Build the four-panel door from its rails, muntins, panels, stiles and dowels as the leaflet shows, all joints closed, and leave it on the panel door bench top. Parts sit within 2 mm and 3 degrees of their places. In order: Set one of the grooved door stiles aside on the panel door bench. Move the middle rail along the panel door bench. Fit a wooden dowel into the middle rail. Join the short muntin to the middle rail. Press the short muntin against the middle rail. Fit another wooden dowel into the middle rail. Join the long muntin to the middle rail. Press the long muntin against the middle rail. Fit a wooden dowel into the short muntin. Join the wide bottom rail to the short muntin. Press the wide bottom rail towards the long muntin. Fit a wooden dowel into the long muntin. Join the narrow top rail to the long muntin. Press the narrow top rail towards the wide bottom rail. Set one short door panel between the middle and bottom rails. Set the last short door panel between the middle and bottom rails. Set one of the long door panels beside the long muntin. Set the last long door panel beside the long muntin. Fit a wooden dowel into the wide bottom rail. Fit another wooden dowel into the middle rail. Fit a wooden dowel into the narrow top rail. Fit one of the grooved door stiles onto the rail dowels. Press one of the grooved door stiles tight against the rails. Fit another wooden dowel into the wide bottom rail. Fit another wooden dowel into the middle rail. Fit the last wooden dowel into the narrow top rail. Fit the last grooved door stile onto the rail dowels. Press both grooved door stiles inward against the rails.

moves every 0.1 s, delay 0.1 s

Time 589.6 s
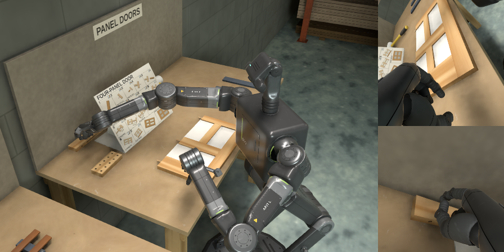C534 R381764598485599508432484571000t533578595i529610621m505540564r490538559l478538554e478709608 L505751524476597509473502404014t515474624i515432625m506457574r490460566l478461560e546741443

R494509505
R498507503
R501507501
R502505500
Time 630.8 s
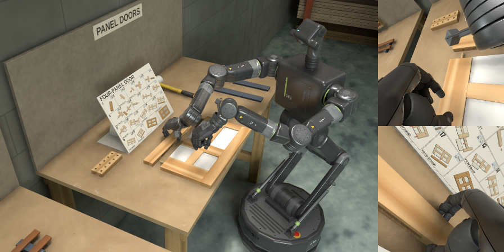C534 R484770619505596526413491548042t515518624i523575625m506576625r490543555l478542550e538708664 L517742564500600500598500517014t515474624i515432625m506457574r490460566l478461560e614721555

R508500496
R509500496
R508500496
R508500496
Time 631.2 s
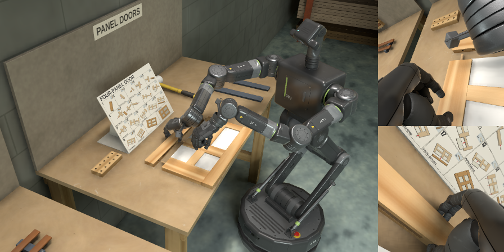C534 R486770618505596526413491548042t515518624i523575625m506576625r490543555l478542550e538708664 L517742564500600500598500517014t515474624i515432625m506457574r490460566l478461560e614721554

hold
hold
hold
hold
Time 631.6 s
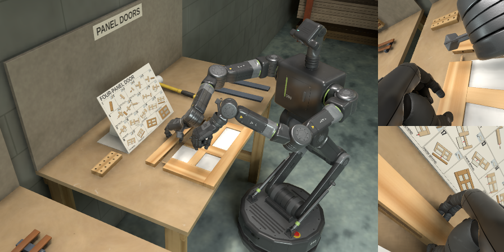C534 R487770617505596526413491548042t515518624i523575625m506576625r490543555l478542550e538708664 L517742564500600500598500517014t515474624i515432625m506457574r490460566l478461560e614721554

hold
hold
R503500498
R501500499
R499500500
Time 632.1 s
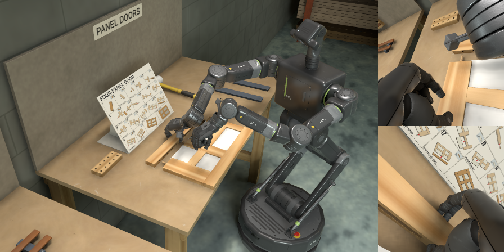C534 R487770617505596526413491548042t515518624i523575625m506576625r490543555l478542550e538708664 L517742564500600500598500517014t515474624i515432625m506457574r490460566l478461560e614721554

R498500501
R497500502
R497500502
R498500502
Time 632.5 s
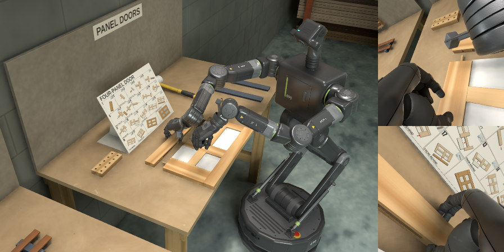C534 R486770617505596526413492548043t515518624i523575625m506575625r490543555l478542550e538709664 L517742564500600500598500518014t515474624i515432625m506457574r490460566l478461560e614721555

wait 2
R501501501
R503501500501499500500
R505501499
R506501499
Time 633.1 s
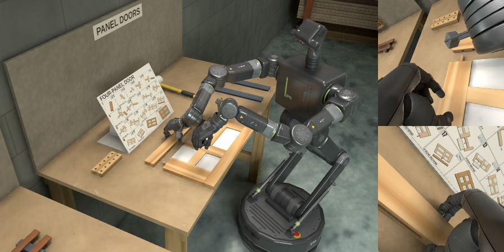C534 R486770618505596527412492547043t515518624i523575625m506575625r490543555l478542550e538709664 L517742564500600500598500517014t515474624i515432625m506457574r490460566l478461560e614721555

R507502498500499501500
R507502498e501497499
R506502499501499500500e501499497
R505502499
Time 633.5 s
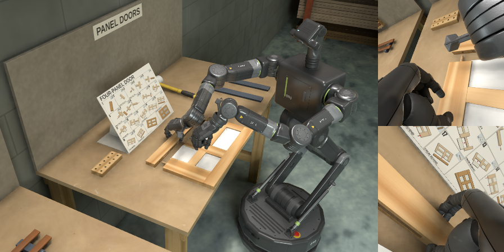C534 R487770617504596527412491547042t515518624i523575625m506576625r490543555l478542550e538707664 L517742564500600500598500517014t515474624i515432625m506457574r490460566l478461560e614721555

R506502498
R508502497
R509502496
R509502496
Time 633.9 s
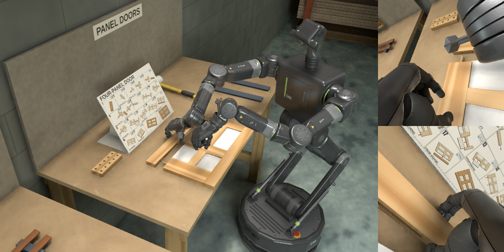C534 R488770617505596527412491547042t515519624i523576625m506576625r490543555l478542550e538708664 L517742564500600500598500517014t515474624i515432625m506457574r490460566l478461560e614721555

R509502496
R509502496
hold
hold
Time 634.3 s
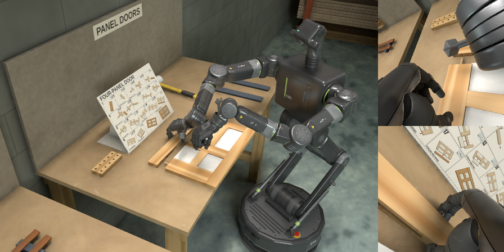C534 R489770616505596527412491547042t515519624i523576625m506576625r490543555l478542550e538708664 L517742564500600500598500517014t515474624i515432625m506457574r490460566l478461560e614721554

hold
R503502498
R502502499
R500502500
R498502501
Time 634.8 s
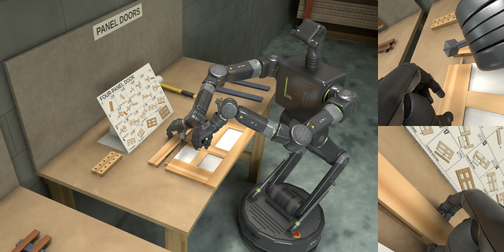C534 R489770616505596527412491547042t515519624i523576625m506576625r490543555l478542550e538708663 L517742564500600500598500517014t515474624i515432625m506457574r490460566l478461560e614721555

R497502502
R497502502
Rm499483495
hold
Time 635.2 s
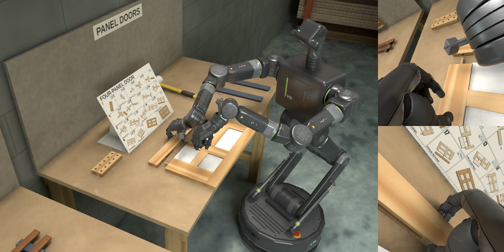C534 R489770616505596527412492546043t514517624i523575625m506575625r490543555l478542550e538708663 L518742564500600500598500518014t515474624i515432625m506457574r490460566l478461560e614721555

R499502502
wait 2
R501502501
R503501501500500502500
R505501500
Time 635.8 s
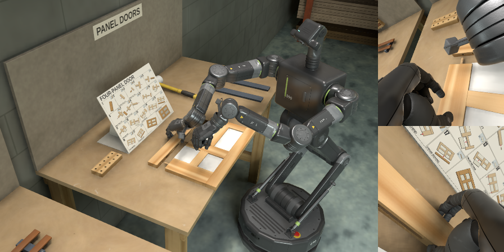C534 R488770616505596527412491546043t514517624i523575625m505575625r490543555l478542550e538708664 L517742564500600500598500517014t515474624i515432625m506457574r490460566l478461560e614721555

R506502499
R506502499
hold
R506502499
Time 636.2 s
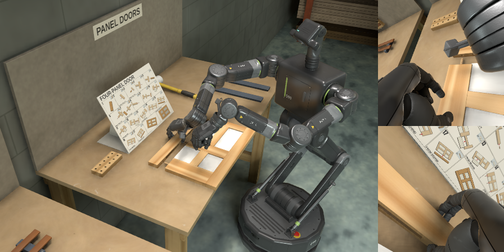C534 R489770616504596527412491547042t515518624i523575625m505576625r490543555l478542550e538708664 L517742564500600500598500517014t515474624i515432625m506457574r490460566l478461560e614721555

R507502498
R508502497
R509502496500500500500
R510502496
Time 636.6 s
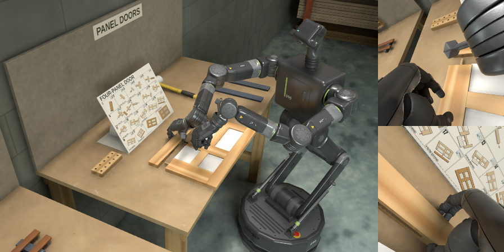C534 R490770616504596527412491547042t515519624i523576625m505576626r490543555l478542550e538708664 L517742564500600500598500517014t515474624i515432625m506457574r490460566l478461560e614721555

R509502496
hold
hold
R505502498
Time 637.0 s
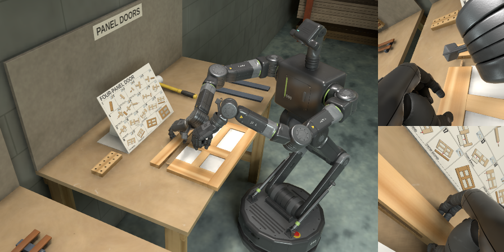C534 R492770615504596526412491547042t514519624i523576625m505576626r490543555l478542550e538708664 L517742564500600500598500517014t515474624i515432625m506457574r490460566l478461560e614721554

hold
Rt504530492i499480496m500481494
R504502498
R503502499
R501502500
R499502501
R498502501
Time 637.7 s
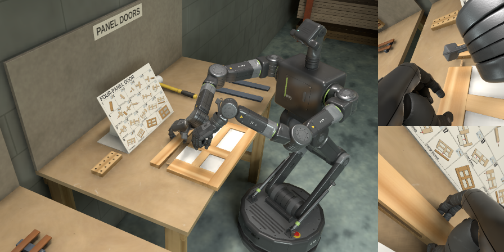C534 R492770615504596527412491547042t515519624i524576626m506576626r490543555l478542550e538708664 L517742564500600500598500517014t515474624i515432625m506457574r490460566l478461560e614721555

R497502502
hold
R498502502i498483496m500483494
hold
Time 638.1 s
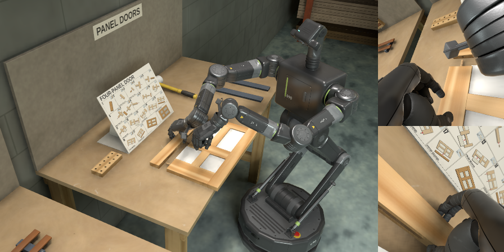C534 R491770616504596526412491547043t514517624i524574626m506574625r490543555l478542550e538708664 L518742564500600500598500518014t515474624i515432625m506457574r490460566l478461560e614721555

hold
hold
R498502502
R497502503
R496502504
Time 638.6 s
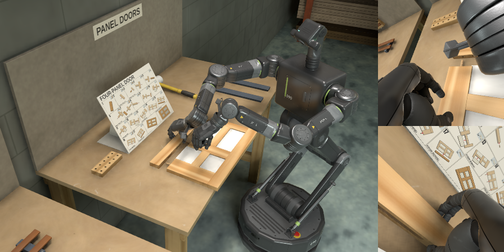C534 R490770616504596526412491547043t514517624i523574626m506574625r490543555l478542550e538708664 L517742564500600500598500517014t515474624i515432625m506457574r490460566l478461560e614721555

R495502505i499484496m500484495
R495502505
R496502504
hold
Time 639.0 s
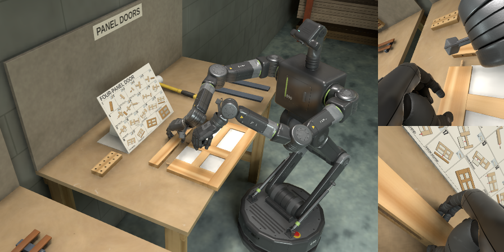C534 R489770617504596526412491547043t514517624i524574625m507574625r490543555l478542550e538708665 L517742564500600500598500517014t515474624i515432625m506457574r490460566l478461560e614721555

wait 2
R500503502t502517498i499492499m499492498
Rt500499500i500499500m500499500
Ri500501500m500501500
Rt500499500i500502500m500502500
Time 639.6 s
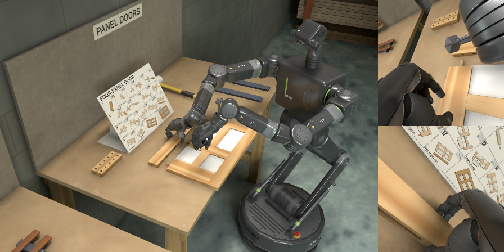C534 R488770617504596526412491547046t514514624i524575626m507575626r490543555l478542550e538708665 L517742564500600500598500517014t515474624i515432625m506457574r490460566l478461560e614721555

Rt500499500i500502500m500502500
Rt501498500i500503500m500502500
Rt501492500i500508500m500507500r500499504l500498503
Rt502491501i500508500m500508500l500499503
Rt502490501r500498507l501498506
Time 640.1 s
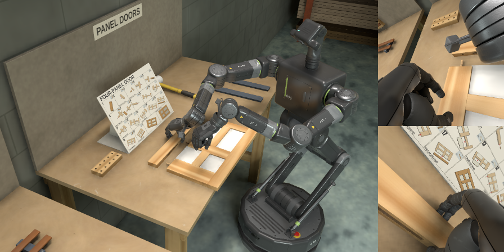C534 R488770617504596526412491547053t514513624i524581626m506581626r490542557l478541552e537708665 L517742564500600500598500517014t515474624i515432625m506457574r490460566l478461560e614721555

Rt502490501r500499504l501499504
Rt502490500r500500502
Rr500500502l500500502
R504504501t502491500
R505504504t503491500r500500502l500500502
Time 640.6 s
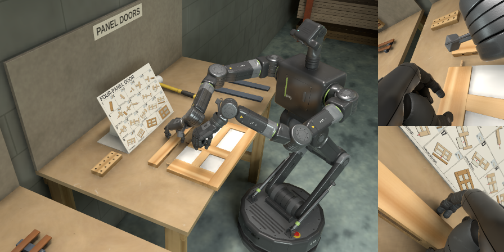C534 R487769617504596526412491547060t514510625i524585626m507585626r490541563l479540557e537708665 L517742564500600500598500517014t515474624i515432625m506457574r490460566l478461560e614721555

R508504507500500499500r500500502
R509505510500500498500l500500501e497497510
R509506510500500498500t500492499l500500501e497498509
R507506508t499494499r500499501
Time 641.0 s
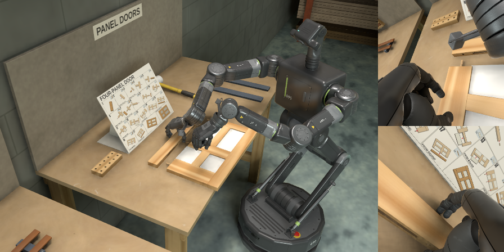C534 R489769620506597525412493548065t518505625i524585626m507585626r490541565l478539559e536706669 L517742564500600500598500517014t515474624i515432625m506457574r490460566l478461560e614721555

R506506506t498504500i500495500m500494500
Rt497512501i500489500m500489500
Rt497514501i500489500m500488500
Rt497513500i500489500
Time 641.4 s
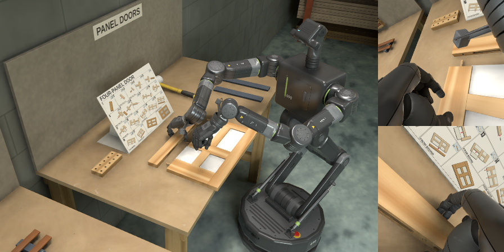C534 R490770621507597524412495548060t518505624i524580626m506580626r490540566l478539559e535706671 L517742564500600500598500518014t515474624i515432625m506457574r490460566l478461560e614721555

R501505503i500502500m500502500
Rt500511500
Rt500505500i499494499m500495499r500500499
Rt501518498i499485498m499486497r500500497l501500498
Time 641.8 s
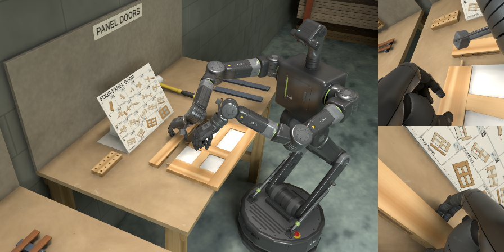C534 R491770621508597524412495547051t515511625i524576626m507577626r490540566l478539559e535706670 L518742564500600500598500518014t515474624i515432625m506457574r490460566l478461560e614721555

Rt502530494i498480496m499481495
Rt503535493m499485495r500500497l501500497
Rt503536492i498484496m500485495r500500497
Rt503536492r500500497l501500498
